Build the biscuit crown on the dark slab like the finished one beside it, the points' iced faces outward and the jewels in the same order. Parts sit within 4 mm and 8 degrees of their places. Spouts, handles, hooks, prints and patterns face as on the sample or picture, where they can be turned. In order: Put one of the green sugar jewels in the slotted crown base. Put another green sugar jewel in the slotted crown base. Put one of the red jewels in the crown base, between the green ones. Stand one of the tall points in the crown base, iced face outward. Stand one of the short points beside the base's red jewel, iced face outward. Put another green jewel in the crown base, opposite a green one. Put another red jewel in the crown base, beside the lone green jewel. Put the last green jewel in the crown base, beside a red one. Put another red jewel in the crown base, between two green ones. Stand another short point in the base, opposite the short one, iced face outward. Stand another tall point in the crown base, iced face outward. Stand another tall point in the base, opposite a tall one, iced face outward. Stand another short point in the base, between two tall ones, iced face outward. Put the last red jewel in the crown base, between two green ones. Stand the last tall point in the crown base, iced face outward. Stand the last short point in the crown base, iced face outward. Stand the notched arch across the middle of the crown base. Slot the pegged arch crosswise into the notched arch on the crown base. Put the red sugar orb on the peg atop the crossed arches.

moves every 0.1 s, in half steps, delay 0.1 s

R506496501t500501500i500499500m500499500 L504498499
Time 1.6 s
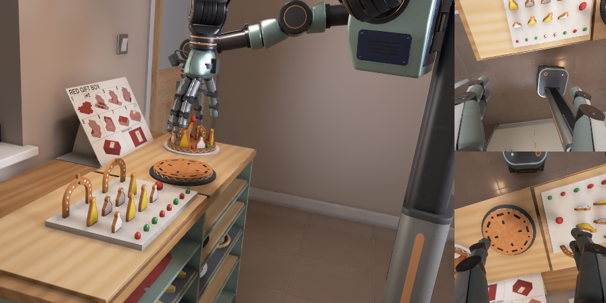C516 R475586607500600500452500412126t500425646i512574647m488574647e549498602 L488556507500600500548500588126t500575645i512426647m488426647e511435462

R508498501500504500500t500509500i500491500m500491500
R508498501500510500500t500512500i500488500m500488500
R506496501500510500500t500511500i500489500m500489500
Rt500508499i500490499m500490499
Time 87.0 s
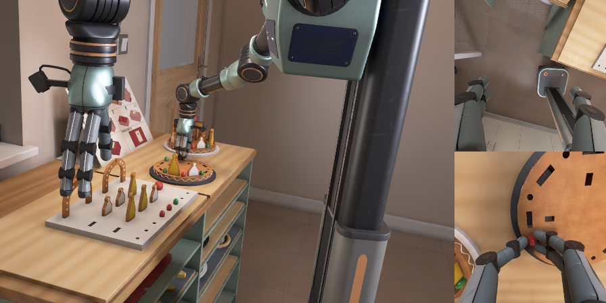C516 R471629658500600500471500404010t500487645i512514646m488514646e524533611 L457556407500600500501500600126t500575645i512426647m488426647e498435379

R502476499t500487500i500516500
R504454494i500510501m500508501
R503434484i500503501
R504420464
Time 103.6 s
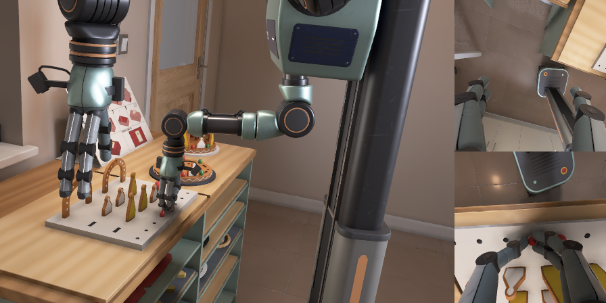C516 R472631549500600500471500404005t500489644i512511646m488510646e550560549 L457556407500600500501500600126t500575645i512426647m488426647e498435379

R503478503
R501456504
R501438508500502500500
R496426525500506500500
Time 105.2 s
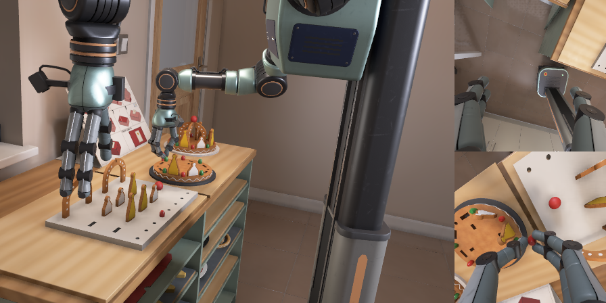C516 R458611607501600500431500428005t500489644i512511646m488510646e537542603 L457556407500600500501500600126t500575645i512426647m488426647e498435378

R478522606501526502500
R479536593500524500500
R484546577502520499500
R490546548502512499500
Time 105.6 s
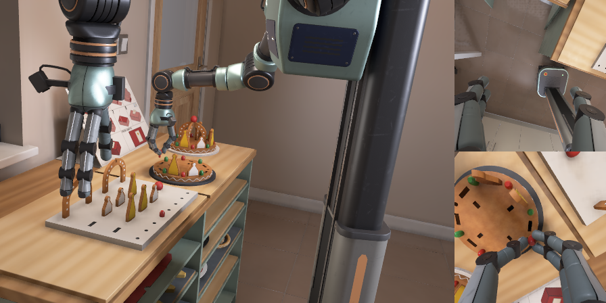C516 R453617628500600499419500441005t500489644i512511646m488510646e528539607 L457556407500600500501500600126t500575645i512426647m488426647e498435378

R497536527503506501500
R500522511
R501508502
hold
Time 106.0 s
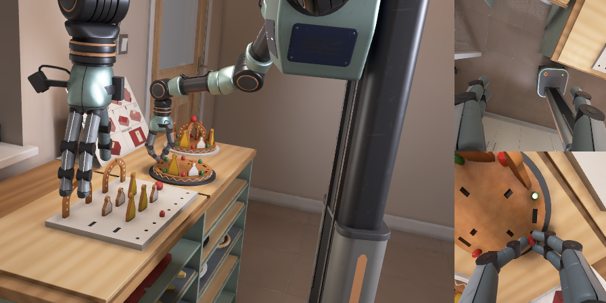C516 R451624634500600500416500445005t500489644i512511646m488510646e521540604 L457556407500600500501500600126t500575645i512426647m488426647e498435378

R504500499500500500500
hold
hold
hold
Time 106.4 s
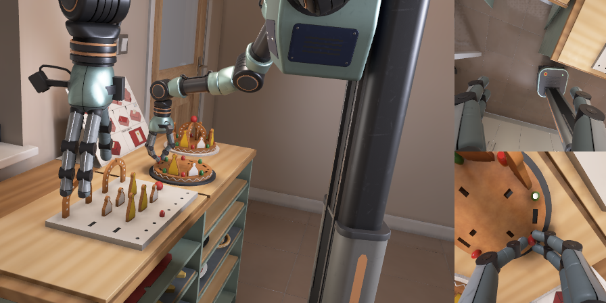C516 R452624634500600500416500445005t500489644i512511646m488510646e521540603 L457556407500600500501500600126t500575645i512426647m488426647e498435378

hold
R501498497
R502496495
hold
hold
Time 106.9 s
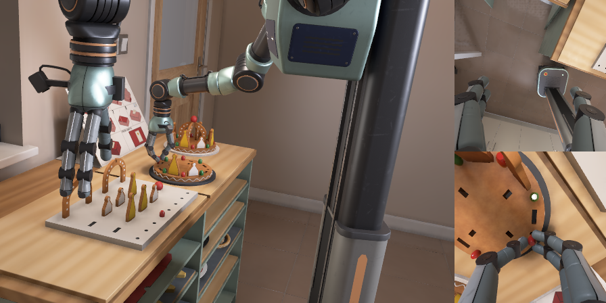C516 R452624633500600500416500445005t500489644i512511646m488510646e521540603 L457556407500600500501500600126t500575645i512426647m488426647e498435378

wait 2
R502502499
R502508499
R502510499
R502510499
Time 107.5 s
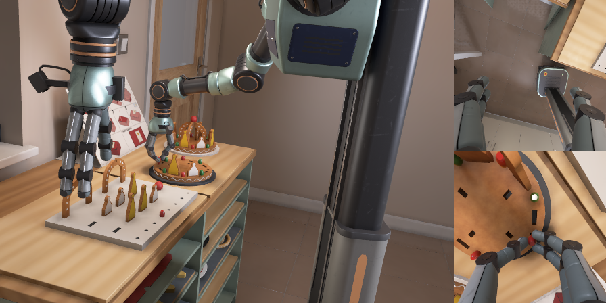C516 R452625633500600500416500445005t500489644i512511646m488510646e520540603 L457556407500600500501500600126t500575645i512426647m488426647e498435378

R502510499
R502510499
R502508499
R502508499
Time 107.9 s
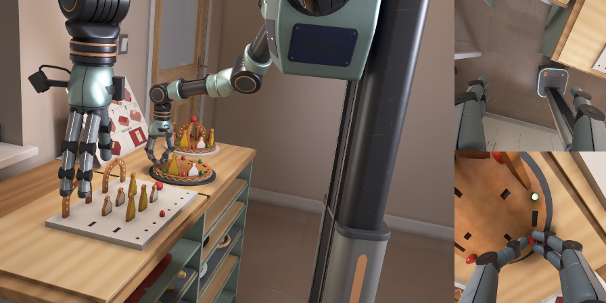C516 R452627633500600500416500445005t500489644i512511646m488510646e519541602 L457556407500600500501500600126t500575645i512426647m488426647e498435378

hold
hold
R502498499
hold
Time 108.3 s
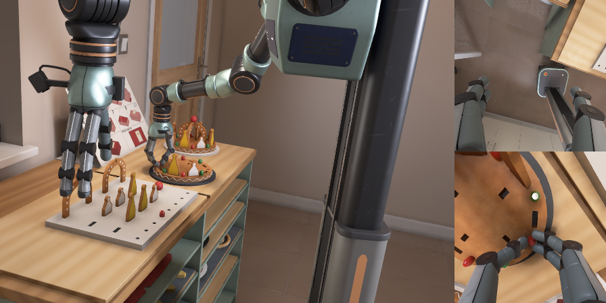C516 R451629633500600500416500445005t500489644i512511646m488510646e518541601 L457556407500600500501500600126t500575645i512426647m488426647e498435378

Rt500504499i500496499m500497499
Rt500501500i500499500m500499500
R502500499t500499500i500501500m500501500
Rt500498500i500502500m500502500
Rt500497500i500504500m500504500
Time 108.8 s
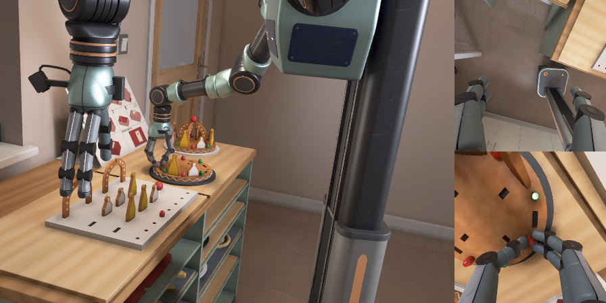C516 R451629633500600500416500445006t500488645i512511646m488511646e518541601 L457556407500600500501500600126t500575645i512426647m488426647e498435378

Rt500496500i500505500m500505500
R502498499t500486500i500514500m500515500
R502488499t500484500
R503476497t500487501i500510501m500510501
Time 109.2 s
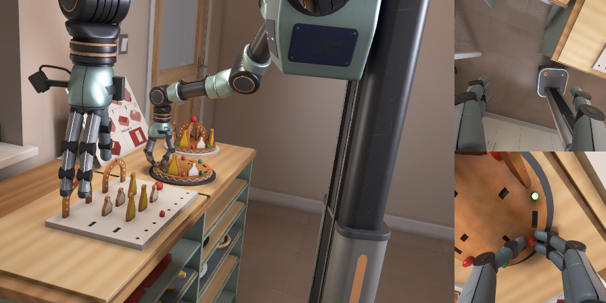C516 R451629633500600500416500445016t500483645i512517646m488516646e518541601 L457556407500600500501500600126t500575645i512426647m488426647e498435378

R504456492500504500500t500496501i500504501
R504438482500508500500t500501501
R506430459500516500500
R509434433500526500500
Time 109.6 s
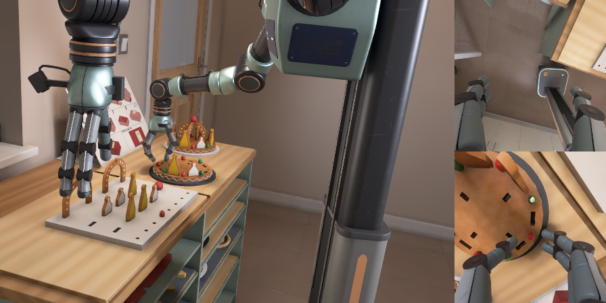C516 R452621632500600500415500447037t500472646i512526647m488526647e523540604 L457556407500600500501500600126t500575645i512426647m488426647e498435378

R511448408500534500500
R512462395500538500500
R513480386498538501500
R512488384498538501500
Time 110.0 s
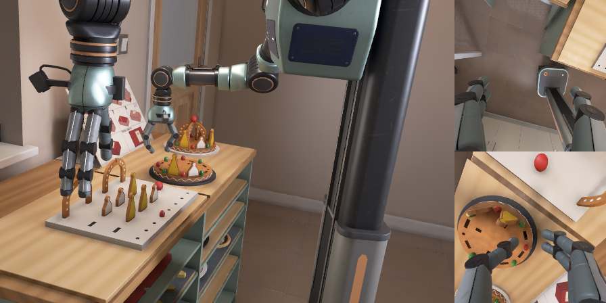C516 R453610615500600501406500467036t500473646i512526647m488526647e532540605 L457556407500600500501500600126t500575645i512426647m488426647e498435379

R514492384498540501500
R514494384499540498500
R513498386499540498500
R512504384500538500500
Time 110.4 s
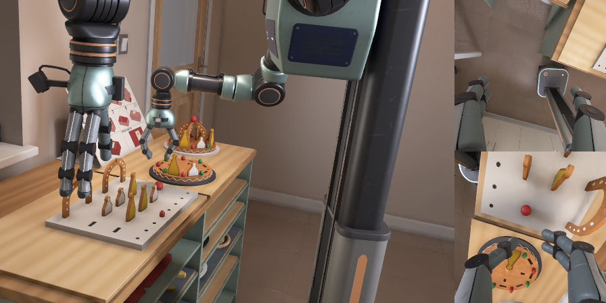C516 R456609591500600500400500494036t500473646i512526647m488526647e536549593 L457556407500600500501500600126t500575645i512426647m488426647e498435379

R513516393500538500500
R512528401500534500500
R509532428500526500500
R506530453498518501500
